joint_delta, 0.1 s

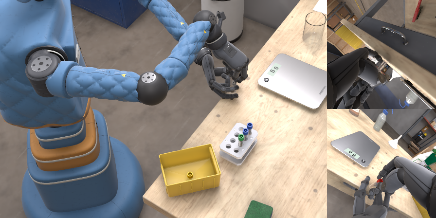R joints 103 32 -94 86 58 -96 98, 646 -235 81, 0 0 -100, 70 -72 0, 7, tips 16 32 123, 24 56 125, 6 56 124, -14 43 56. L joints 83 -6 -98 56 -2 0 -21, 655 -235 35, 88 -48 -4, 46 82 32, 19, tips 24 -24 123, 27 -84 122, 6 -35 67, -15 -71 122. Torso joints 305. Camera 314 -1375 1409, 5 62 -78, 98 -17 -7

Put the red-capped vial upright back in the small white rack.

R515499500497511494494493t503519493i499489495m500492496r500500500 L508541497593499448499498t500500500i500505499m500500500r500500500
